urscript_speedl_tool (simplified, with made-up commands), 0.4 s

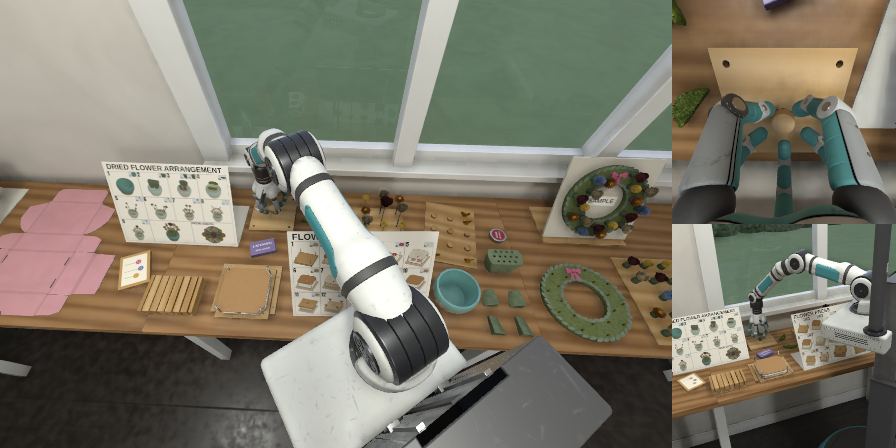R -244 889 708, 0 100 0, -56 0 83, 45, tips 0 -31 146, 29 -10 147, 18 25 147, -18 25 146, -29 -9 146. Base. Camera 943, 0 82 57, 100 0 0

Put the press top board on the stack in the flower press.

speedl(in_tool([0.002, 0.000, 0.016, -0.01, -0.01, 0.00]), a=5)
rq_move(182)
set_thumb([0.000, 0.000, 0.000])
set_index([-0.002, 0.001, 0.000])
set_middle([0.000, 0.000, 0.000])
set_ring([0.000, 0.000, 0.000])
set_little([0.000, 0.000, 0.000])
set_base([0.000, 0.000, 0.000])
